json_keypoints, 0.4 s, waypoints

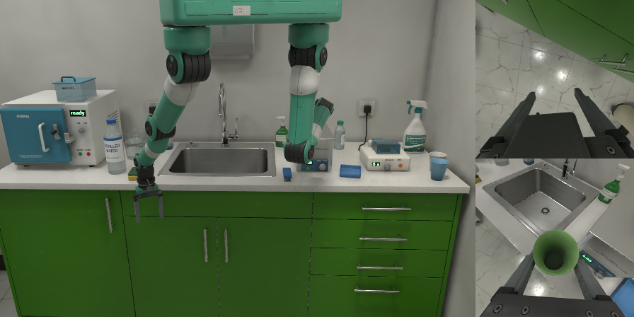R 249 -326 1073, 66 7 -75, 11 -99 0, 62. L 377 266 827, 0 0 -100, 0 -100 0, 80. Base. Camera -1047 583 1566, 84 -42 -33, -45 -89 -2
{"right": {"points": [169.6, -335.0, 1163.4, 243.9, -285.4, 1073.4, 253.3, -367.1, 1073.6]}, "left": {"points": [376.6, 265.8, 947.0, 376.6, 215.9, 827.0, 376.6, 315.9, 827.0]}, "base": [0.0, 0.0, 0.000]}

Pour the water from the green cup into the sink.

{"right": {"points": [169.5, -336.6, 1163.5, 244.0, -288.0, 1073.5, 253.1, -367.6, 1073.8]}, "left": {"points": [375.9, 264.2, 946.6, 375.8, 214.1, 826.6, 375.8, 314.1, 826.6]}, "base": [9.8, 17.5, 0.002]}
